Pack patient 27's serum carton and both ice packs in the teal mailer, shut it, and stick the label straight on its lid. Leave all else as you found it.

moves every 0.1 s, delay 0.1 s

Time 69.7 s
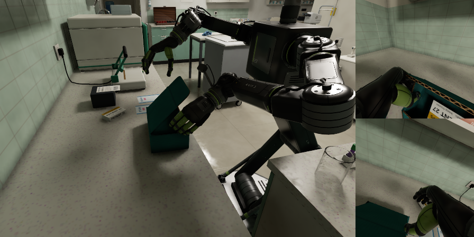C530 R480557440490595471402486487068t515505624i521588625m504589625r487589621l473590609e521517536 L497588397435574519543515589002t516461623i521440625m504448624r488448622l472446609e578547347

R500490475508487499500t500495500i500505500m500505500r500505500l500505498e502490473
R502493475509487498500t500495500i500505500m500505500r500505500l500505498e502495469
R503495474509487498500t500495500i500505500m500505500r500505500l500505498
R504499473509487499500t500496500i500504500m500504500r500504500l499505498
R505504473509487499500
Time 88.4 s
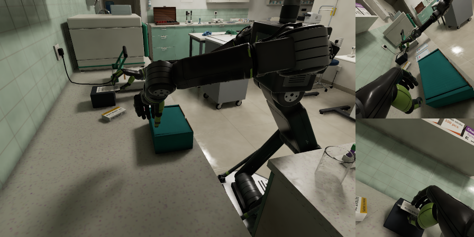C530 R421594499434561457439423483021t515529624i521566625m504566625r487566621l472568609e536579555 L480582394495599512540514409030t515476624i521431626m504431625r488430621l473428609e562521358

Rt500503500i500495500m500495500r500495500l501495500
Rt500503500
Rt500504500i500495500m500495500r500495500l500495500
Rt500503500i500495500m500495500r500495500l500495500
Rt500503500i500495500m500495500r500495500l500495500
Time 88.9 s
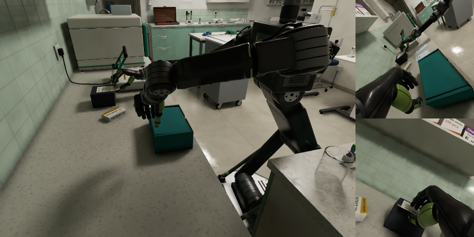C530 R421594499434562457439423483013t515532624i521561625m504561625r487561621l473563609e536579556 L480582394495599512540514410030t515476624i521431626m504431625r488430621l473428609e562521358

Rt500503500i500495500m500495500r500495500l500495500
Rt500503500i500495500m500494500r500495500l500495500
Rt500504500i500495500m500494500r500495500l500495500
Ri500495500r500496500
Rt500502499i500498499m500499499r500498500l500495500
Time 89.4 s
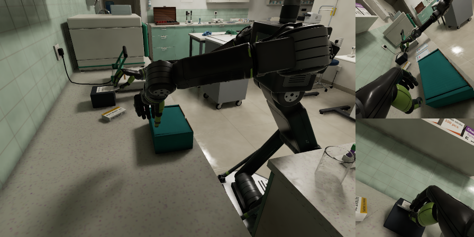C530 R421594499434561457439423483002t515536624i521553626m504553626r487553622l472554609e536579556 L480582394495599512540514409030t515476624i521431626m504431625r488430621l473428609e562521358

Rt501508497i500497498m500497498l500496500
Rt501513495i499494496m500496497r501497499
Rt501514495i500497497
Rt501514496i499494497m501494498l500499500
Rr500496498
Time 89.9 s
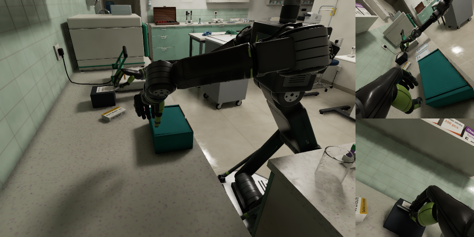C530 R421594499434561457439422483000t515538623i521551625m504553625r488553622l472550609e536579555 L480582394495599512540514410030t515476624i521431626m504431625r488430621l473428609e562521358

hold
Rm500493497
R501500501t501512496
R501495501
R501488501500500500500
